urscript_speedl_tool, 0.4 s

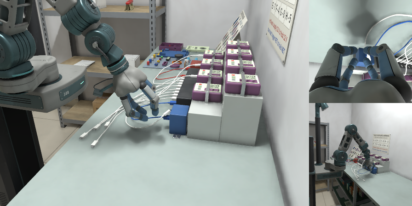R -23 389 749, 48 88 6, 52 -34 78, 31, tips 0 -25 158, 24 0 158, 0 25 158, -25 0 158. Base. Camera 1276, 0 44 90, 100 1 0

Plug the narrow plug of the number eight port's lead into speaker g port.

speedl(in_tool([0.031, 0.018, 0.074, -0.05, -0.17, 0.14]), a=5)
rq_move(205)
set_thumb([0.000, 0.000, 0.000])
set_index([0.000, 0.000, 0.000])
set_middle([0.000, 0.000, 0.000])
set_ring([0.000, 0.000, 0.000])
set_base([0.000, 0.000, 0.000])
